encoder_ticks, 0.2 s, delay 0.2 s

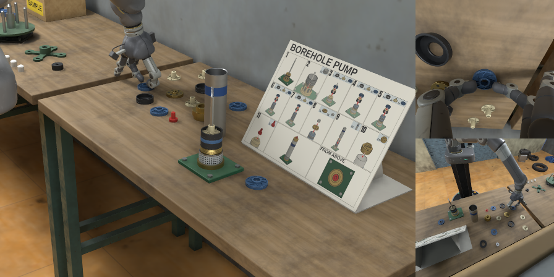R joints -40 72 7 57 -31 49 -64, 635 500 19, 20 5 -98, -26 97 0, 29, tips 0 -27 158, 30 122 160, 0 25 160, -30 122 159. Torso joints 795. Base. Camera -6 -1420 806, 37 82 -44, 92 -40 2
1597,2865,2128,2699,1695,2600,1321,29,0,-27,158,30,122,160,0,25,160,-30,122,159,795,0,0,2048

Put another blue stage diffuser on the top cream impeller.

1596,2870,2127,2696,1695,2596,1324,17,0,-22,158,30,125,157,0,17,160,-30,125,156,794,0,0,2048
